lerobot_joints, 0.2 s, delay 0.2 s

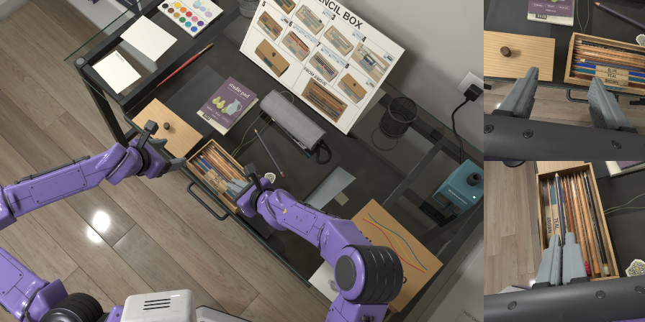R joints 133 2 31 108 112 -12 28, 508 62 823, 33 65 -69, 89 -46 0, 6. L joints 120 77 58 126 62 54 13, 524 237 879, 57 -30 -76, -46 -89 0, 63. Torso joints 626. Base. Camera 98 -81 2058, 36 11 -93, 31 -95 1
{"right_j1.pos": 133.1, "right_j2.pos": 2.0, "right_j3.pos": 30.6, "right_j4.pos": 108.3, "right_j5.pos": 111.7, "right_j6.pos": -12.5, "right_j7.pos": 28.2, "right_grip.pos": 6, "left_j1.pos": 120.1, "left_j2.pos": 76.9, "left_j3.pos": 57.6, "left_j4.pos": 125.8, "left_j5.pos": 62.4, "left_j6.pos": 54.2, "left_j7.pos": 12.6, "left_grip.pos": 67, "t1.pos": 625.7, "forward.pos": 0.0, "left.pos": 0.0, "turn_left.pos": 0.0}

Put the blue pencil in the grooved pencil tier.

{"right_j1.pos": 131.1, "right_j2.pos": -1.1, "right_j3.pos": 28.8, "right_j4.pos": 106.6, "right_j5.pos": 116.6, "right_j6.pos": -15.8, "right_j7.pos": 25.8, "right_grip.pos": 17, "left_j1.pos": 120.1, "left_j2.pos": 76.9, "left_j3.pos": 57.6, "left_j4.pos": 125.8, "left_j5.pos": 62.4, "left_j6.pos": 54.2, "left_j7.pos": 12.6, "left_grip.pos": 67, "t1.pos": 625.8, "forward.pos": 0.1, "left.pos": 0.0, "turn_left.pos": 0.0}
